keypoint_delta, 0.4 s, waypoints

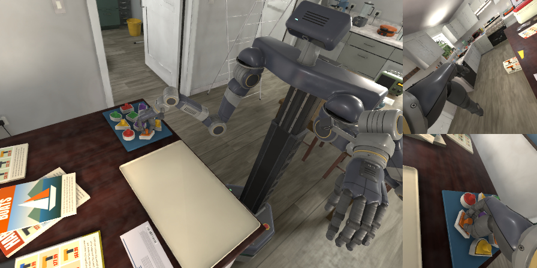R -183 769 841, 0 100 0, -100 0 4, 8, tips 15 34 124, 24 56 125, 6 58 125, -10 43 56, -22 42 51. L 319 412 227, -22 91 -36, 47 42 78, 96, tips 15 12 123, 21 -106 124, 4 -106 125, -13 -107 122, -28 -104 102. Base. Camera 821, 8 67 74, 99 -12 0

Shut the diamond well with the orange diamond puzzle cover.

R500501499506500500495500501t500496500i500503500m500503500r500500500l501499500 L500500500 B500500500
